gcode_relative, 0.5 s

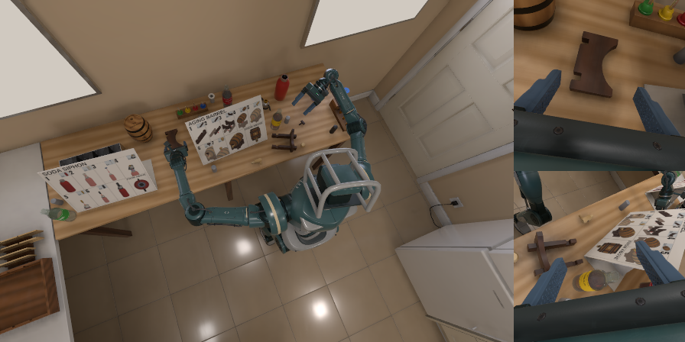R 506 -133 287, -28 76 -58, 39 64 66, 91. L 608 544 72, 76 0 -65, 0 -100 0, 95. Base. Camera -27 389 1380, 25 -17 -95, -35 -93 7

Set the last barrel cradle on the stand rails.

T2 G91 G1 X10.4 Y5.4 Z-33.4 A-0.1 B-0.5 C0.0 S95.1
